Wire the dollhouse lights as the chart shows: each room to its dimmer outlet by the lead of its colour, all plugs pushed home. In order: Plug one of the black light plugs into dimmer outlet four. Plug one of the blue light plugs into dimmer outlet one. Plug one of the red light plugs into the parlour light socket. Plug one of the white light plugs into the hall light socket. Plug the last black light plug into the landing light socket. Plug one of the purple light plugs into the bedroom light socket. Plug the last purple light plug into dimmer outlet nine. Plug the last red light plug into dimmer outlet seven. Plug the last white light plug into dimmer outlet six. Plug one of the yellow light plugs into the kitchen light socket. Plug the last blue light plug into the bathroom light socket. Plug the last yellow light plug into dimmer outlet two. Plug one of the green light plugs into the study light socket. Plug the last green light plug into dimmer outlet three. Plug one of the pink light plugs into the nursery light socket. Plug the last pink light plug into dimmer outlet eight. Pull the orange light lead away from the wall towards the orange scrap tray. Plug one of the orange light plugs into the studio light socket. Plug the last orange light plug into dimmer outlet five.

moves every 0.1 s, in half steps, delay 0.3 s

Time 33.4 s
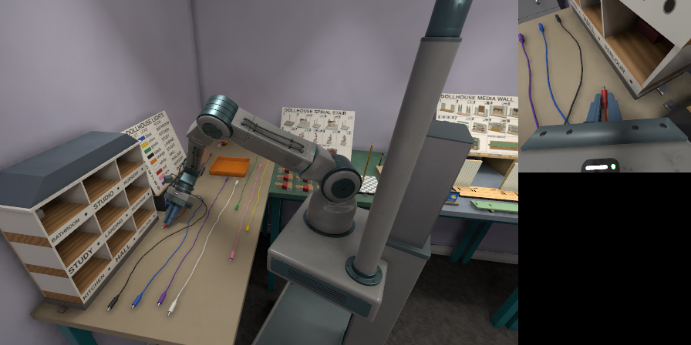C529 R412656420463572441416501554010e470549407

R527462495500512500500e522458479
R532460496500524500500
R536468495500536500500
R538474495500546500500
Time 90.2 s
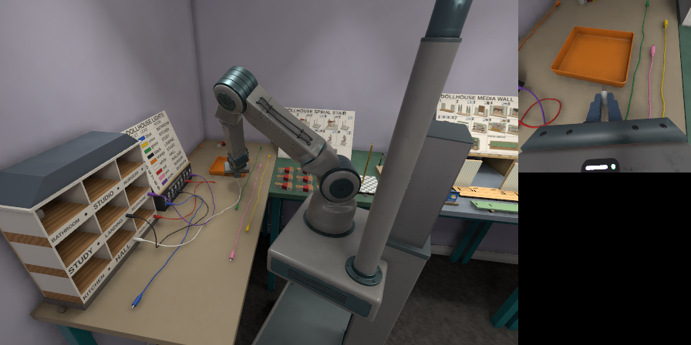C529 R467645501483572567597499526010e485527415

R420498447498442500500e525486534
R418502447500442500500
R419504453500442502500
R420514465498442502500
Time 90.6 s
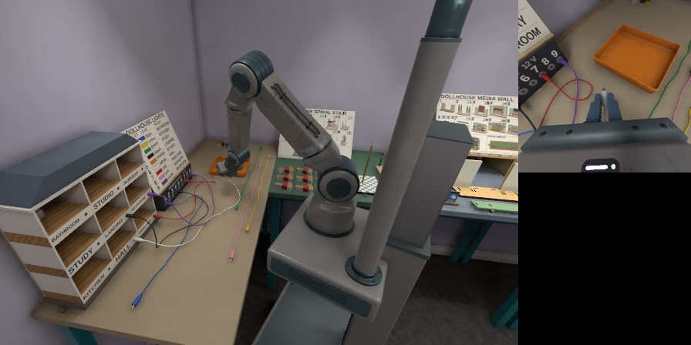C529 R450643489456572553576499565010e492522422

R422522475498442500500
R424532487500444500500
R430536496500450500500
R447532500498462500500
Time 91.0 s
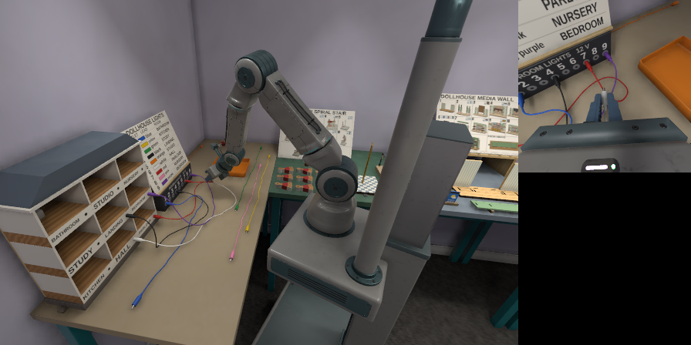C529 R436644482440572534549500587010e494524432

R466522503498474500500
R484512501500486500500
hold
hold
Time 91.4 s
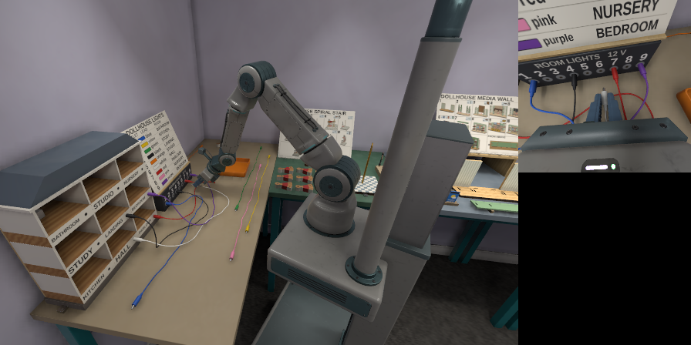C529 R423651480432572513519500598010e495531446

hold
R494498501
R486496503
R479496506
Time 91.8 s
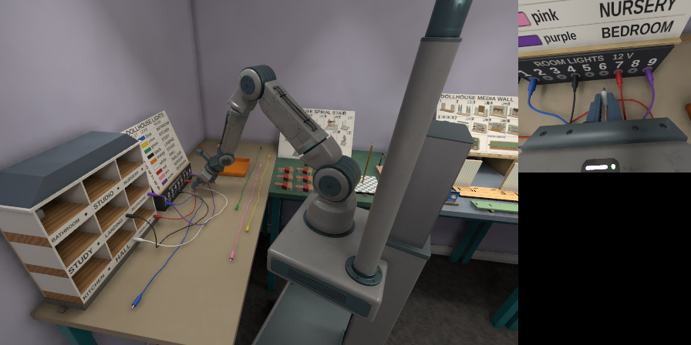C529 R422652480432572510515500599010e495532447

R475496507500502502500
R473496507
R476496505
R480496504
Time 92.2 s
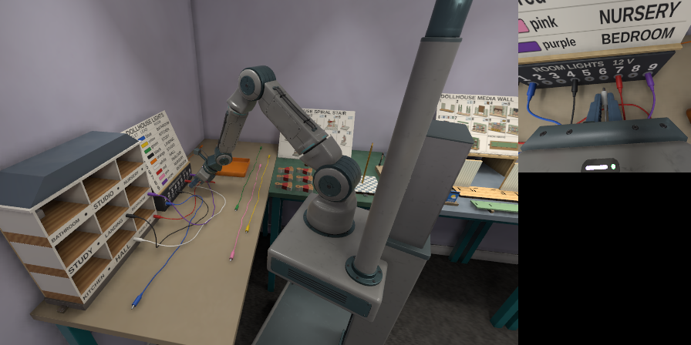C529 R418651481431572511516500599010e494533447

R482498504
R482500504
R482500504
R480500504
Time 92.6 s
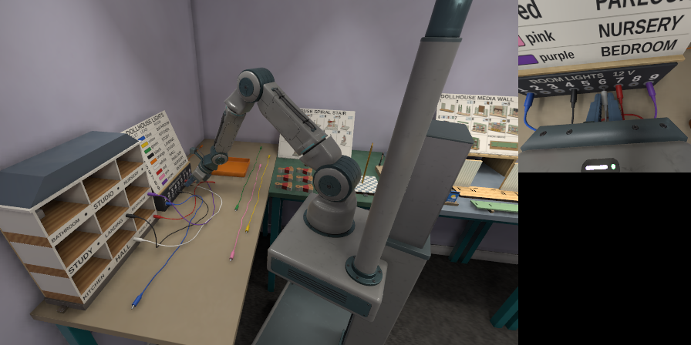C529 R414650482431572511516500599010e493534448

R476500505
R478500504
R478500504
hold
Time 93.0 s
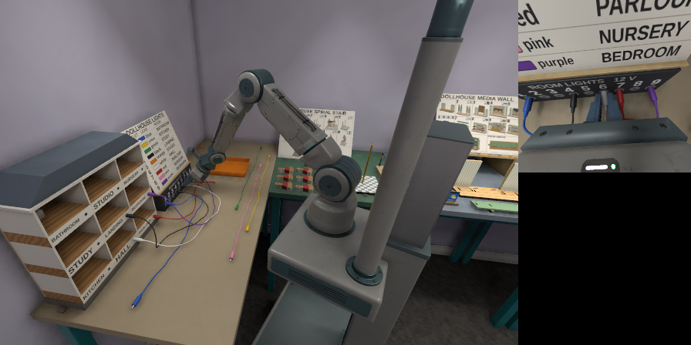C529 R412650482432572511516500599010e493535449

hold
R491500504
R500500502
R502500502
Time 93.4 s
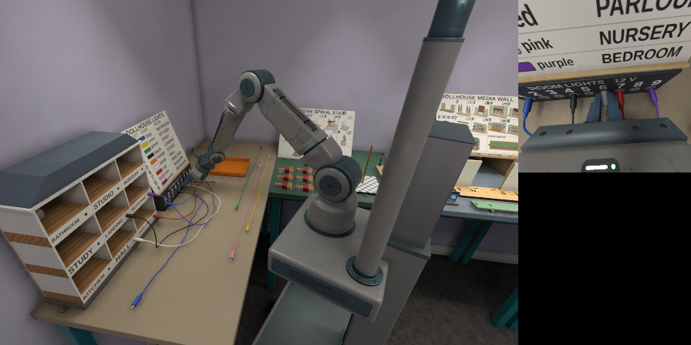C529 R412650482433573511516500599010e493535449

R502500500500500502510
R502500500500500500508
hold
hold
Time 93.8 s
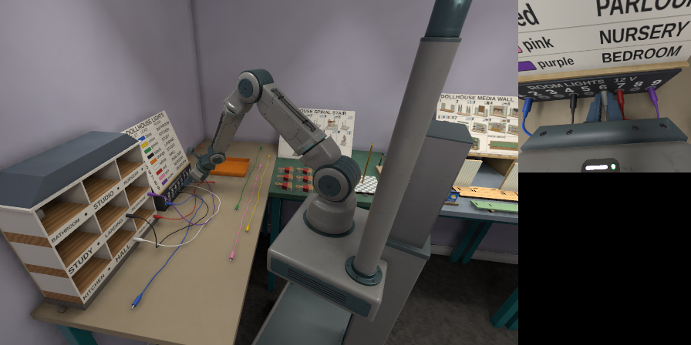C529 R412650482431572511516500599021e493535448

R500498500
hold
hold
hold
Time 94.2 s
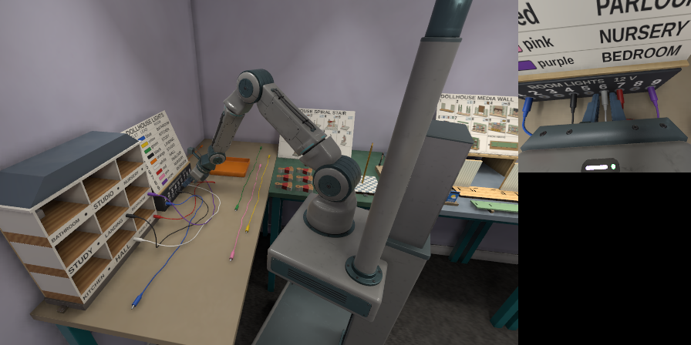C529 R412650482431572511516500599018e493535448

R508496498
R518488496
R535478493500498500500e518474490
R551472488500492500500e531466492
R567472480500480500500
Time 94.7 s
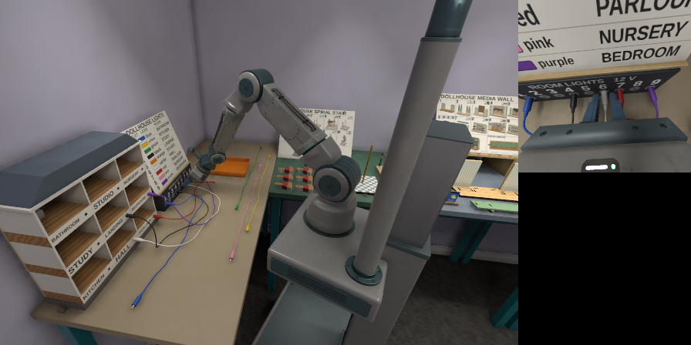C529 R413650482431572511516500599018e494533448

R584478473500468500500
R597482466500454500500
R602486457500446500500
R602488451498442498500
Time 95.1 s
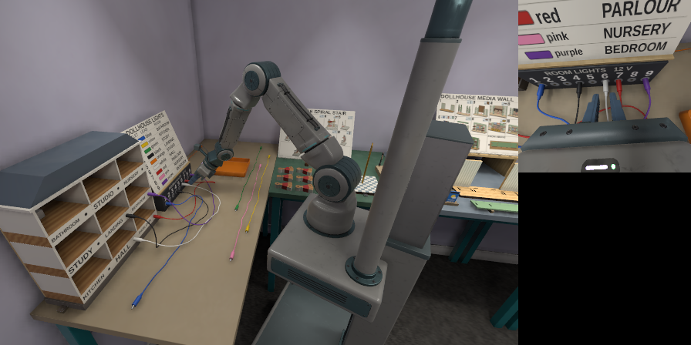C529 R424645479431572505507500600018e503526448

R601490443498442498500
R593494433500442498500
R584496420500440500500
R578498411500440500500
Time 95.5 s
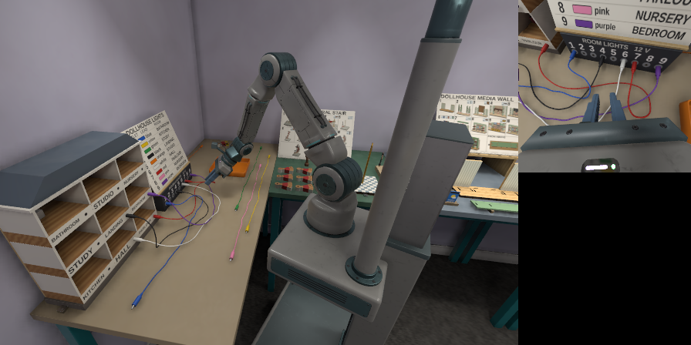C529 R444641471433572480472500596018e513521452

R576500409500440498500
R575500407500442498500
R573500406498442498500
R575500406498440500500
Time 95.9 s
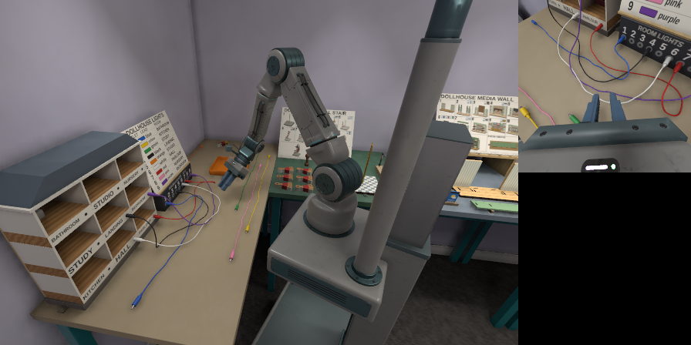C529 R462640455446572456436500577018e516518450

R573504408500440500500
R567514415500444500500
R559522425500448498500
R542524445500460498500
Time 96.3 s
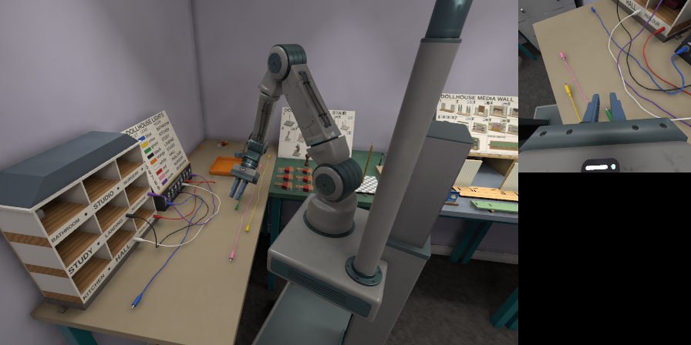C529 R477640437468571438411500546018e516516447

R526520464500472500500
R513512481
hold
hold
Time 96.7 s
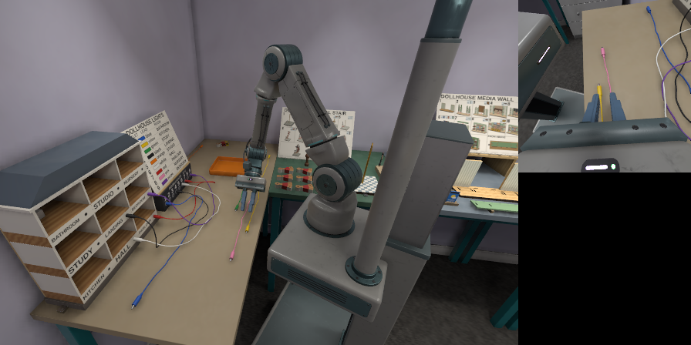C529 R487644423489572431401501516018e512518445

hold
R498508492500498500500
R499516484
R497528474
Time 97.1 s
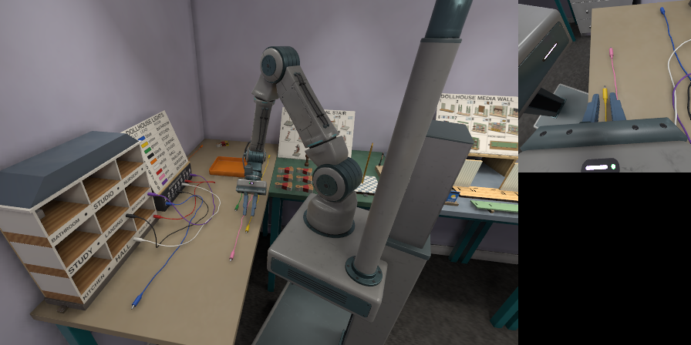C529 R488645422492571431401500512018e511518446

R496536470
R498540478500498500500
R498534490
R500524498
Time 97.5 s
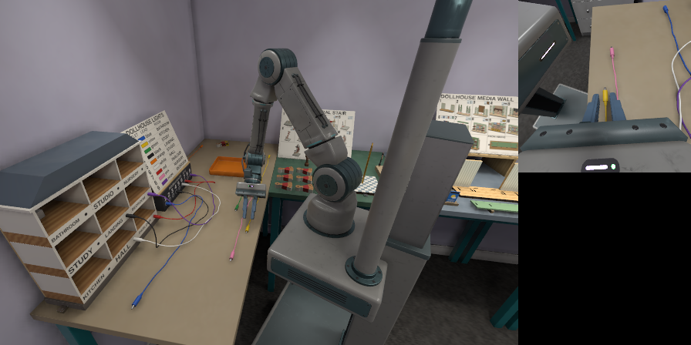C529 R488649418492571430401500511018e508522447

R500514500
hold
hold
R500500500500500500481
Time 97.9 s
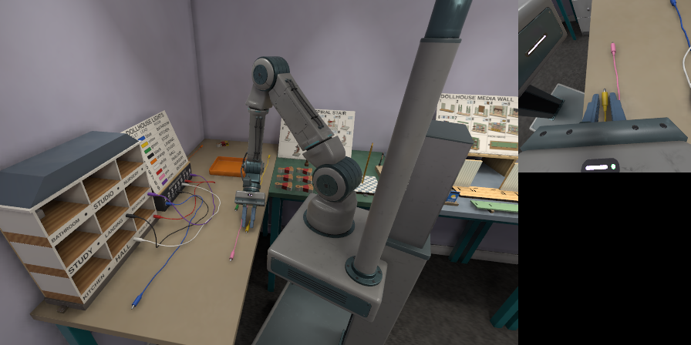C529 R488655416493571430401500511018e504527451

hold
hold
hold
hold
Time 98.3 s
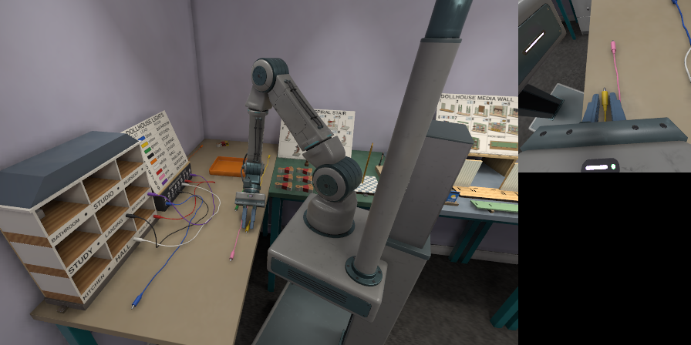C529 R488656416493571430401500511011e504527451

hold
R500490500
R498480500502502500500
R489464494504506499500
R476454484506514499500
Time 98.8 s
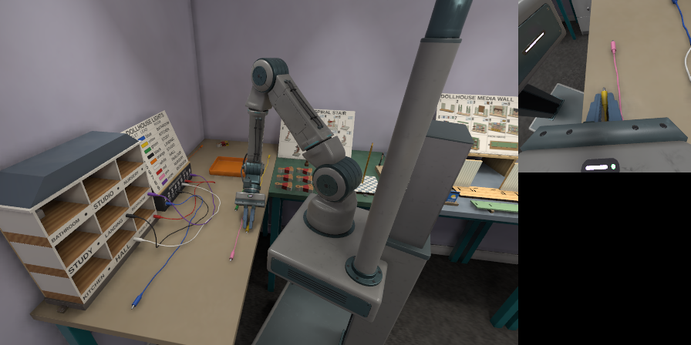C529 R488655416493571430401500511010e504526450

R455450470512524498500
R440456455515536495500
R425470441517542495500
R418484435517544495500
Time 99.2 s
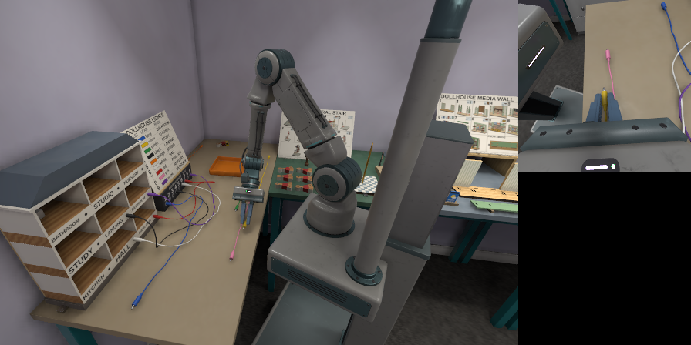C529 R483647413487575435402501520010e509517441

R415494433515546493500
R417498431513546493500
R421500430511546494500
R423500432507546495500
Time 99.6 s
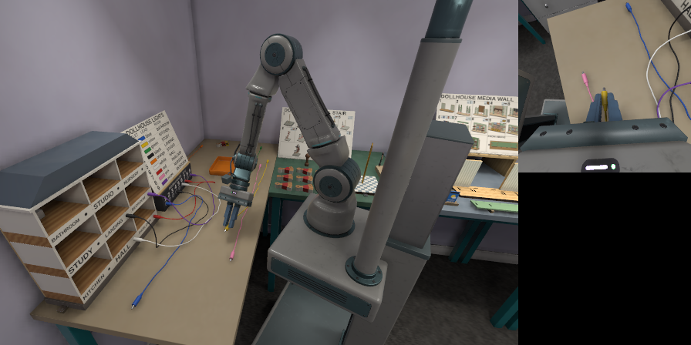C529 R468643401474583450412501548010e510511427

R426500433504546497500
R426498433502546498500
R424498434500546500500
R418498437498546502500
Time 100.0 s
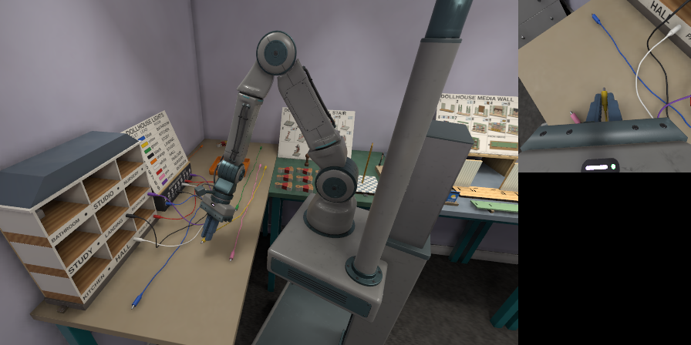C529 R450643385463587467435501576010e506511416

R416498437497546507500
R416498437496546511500
R417500443497546515500
R417504453497544517500
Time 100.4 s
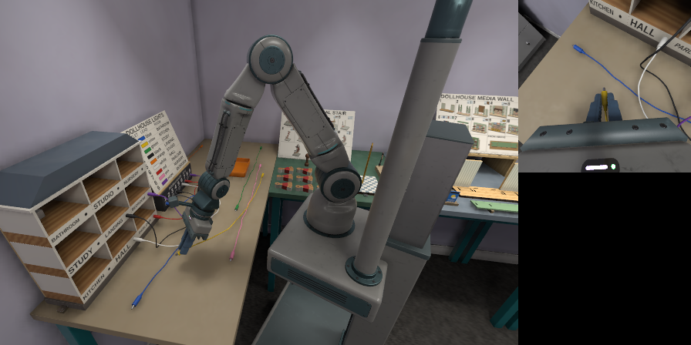C529 R436643374454586478458501591010e500513396

R416512468497544517500
R415518482500542518500
R419522494500540518500
R426522498502536518500
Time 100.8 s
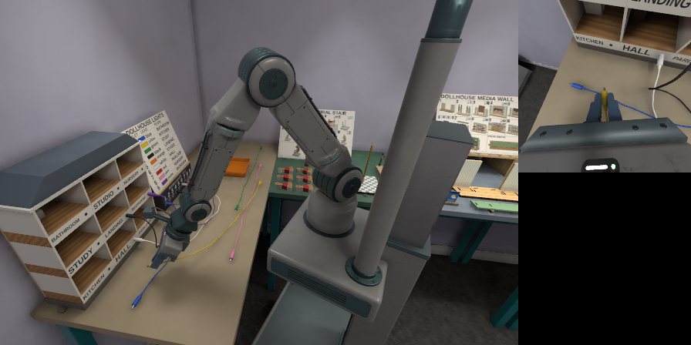C529 R420645363442581492487500599010e499521370

R444518503501528514500
R462512503502518510500
R483506505
R495502503
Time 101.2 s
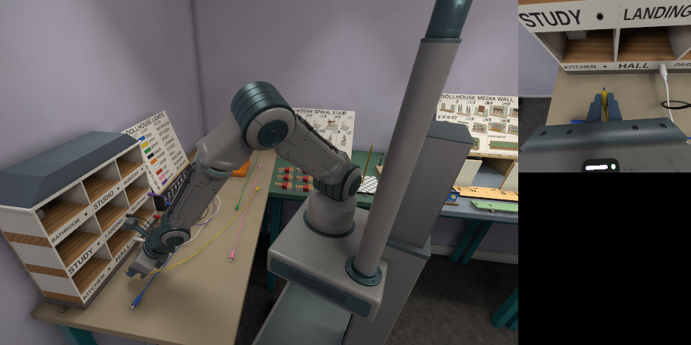C529 R406649361433574508511500599010e498535350

R498500502500500502500
hold
R500500502
hold
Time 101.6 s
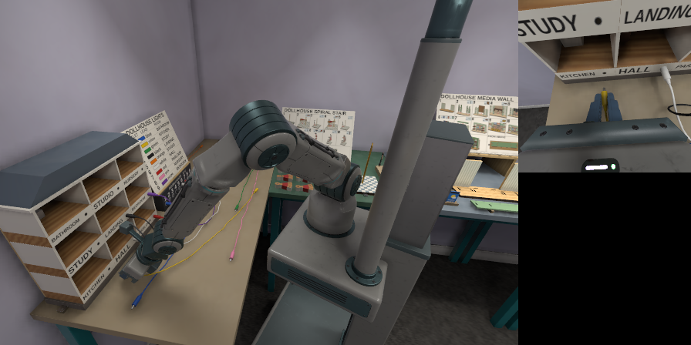C529 R403650362432572510515500599010e498539347

hold
R495498503
R489496504
R479496506
R473494507
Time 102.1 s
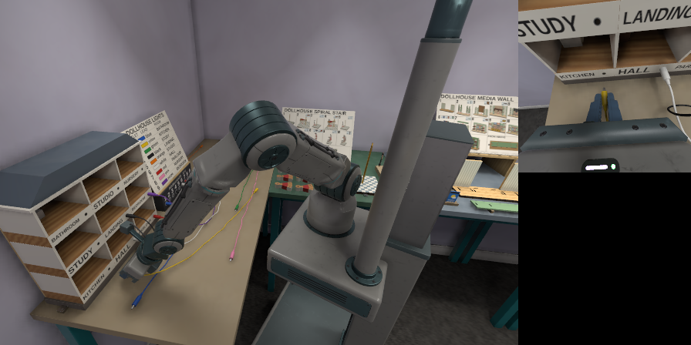C529 R403650362431572511515500599010e498539347

R473494507
R479496506
R481498506500502502500
R482500504
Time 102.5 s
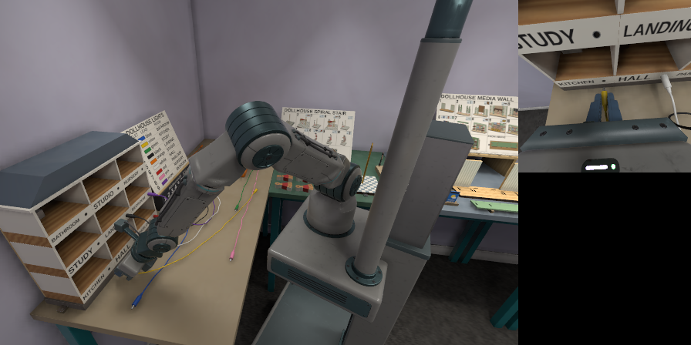C529 R398649363432572511515500599010e495539349

R484500501
R482500504
R478500504
R476500505
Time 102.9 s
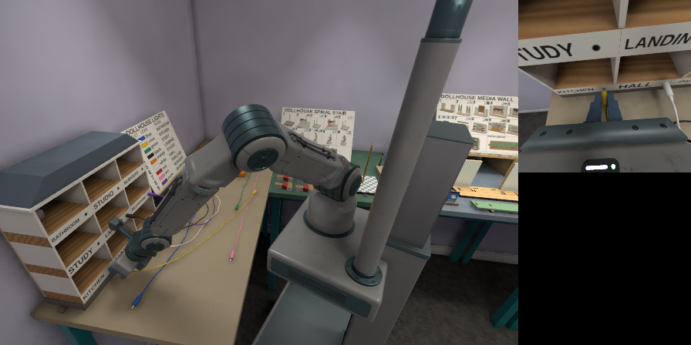C529 R395649364431572511516500599010e494541349

R476500505
R478500504
hold
R478500504
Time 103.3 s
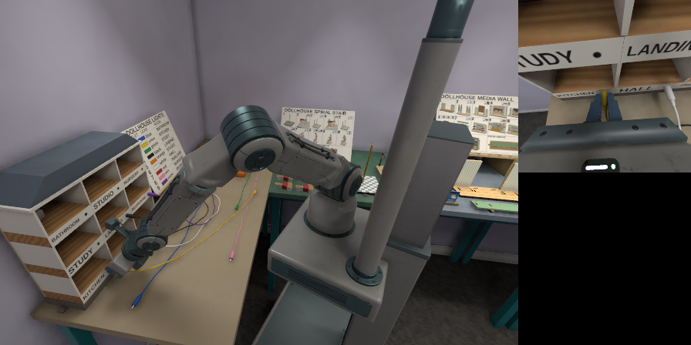C529 R394649364432573511516499599010e492542350

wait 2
R490500502
R500500500
R502500500
R502500500500500502510
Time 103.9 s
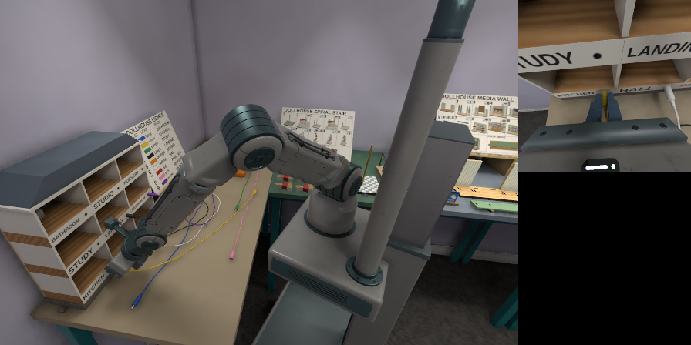C529 R394649364433573511516499599010e492541351

R502500502500500500508
hold
hold
R502500498
